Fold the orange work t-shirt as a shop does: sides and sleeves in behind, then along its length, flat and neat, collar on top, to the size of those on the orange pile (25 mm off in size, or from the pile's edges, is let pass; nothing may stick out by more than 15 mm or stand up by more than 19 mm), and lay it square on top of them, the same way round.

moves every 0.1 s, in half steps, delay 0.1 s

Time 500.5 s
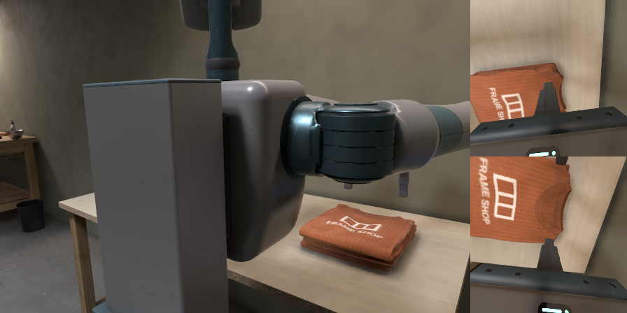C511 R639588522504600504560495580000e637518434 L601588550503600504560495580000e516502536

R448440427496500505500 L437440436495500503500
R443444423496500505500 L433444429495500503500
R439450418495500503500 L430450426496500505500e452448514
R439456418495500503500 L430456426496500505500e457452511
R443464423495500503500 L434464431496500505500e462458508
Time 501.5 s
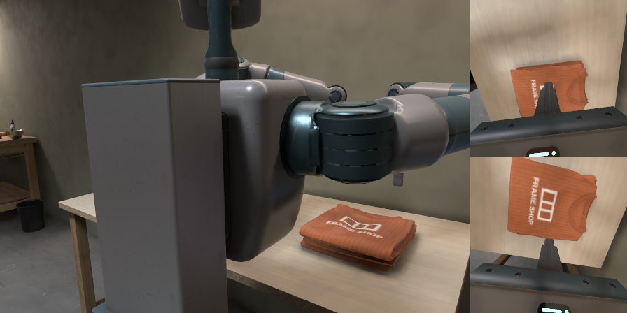C511 R623574500500600500560499580000e645511417 L583574530500600500560500580000e500485542

hold
hold
R497520495500500500510 L502520492500500500510
R499544491500500500517 L509544485500500500517
R503572486 L516572477
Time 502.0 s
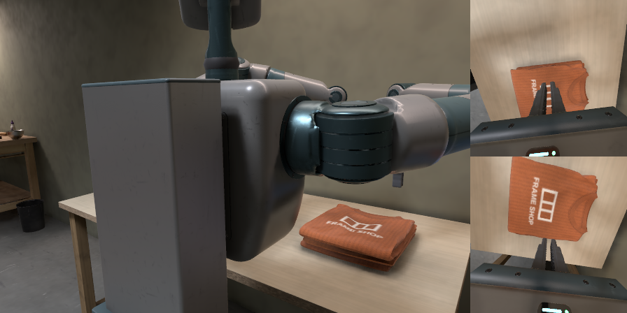C511 R623577499500600500560500580017e645513417 L583577529500600500560500580017e502487542

R506586484500500500510e507542488 L520586472500500500510e542552492
R507594481 L521592470e543552489
R504594481500500500507 L520592468502500499507
R502584482 L516586470
R502576484 L514576474
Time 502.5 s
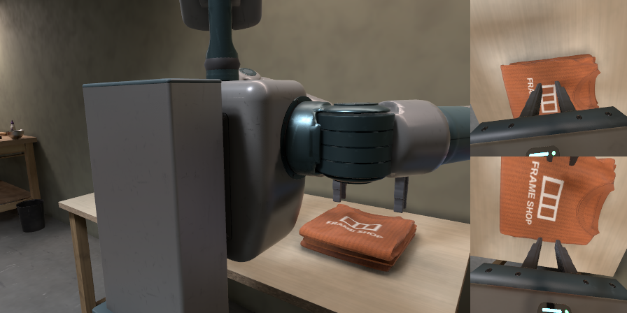C511 R624596496500600500560500580034e646522414 L588596523499600500560500580034e510497540

R502568492 L509568485
R499566496 L502564492e518542495
R497558499 L499554498
R497548499 L497546499
R497532499 L497532499
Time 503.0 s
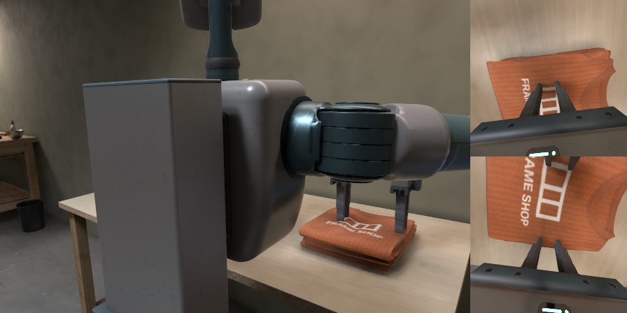C511 R625609495500600500560500580034e646528413 L589608521500600500560500580034e514504539

R497520499 L497520499
hold
L497502499
R497500499
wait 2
L497500499
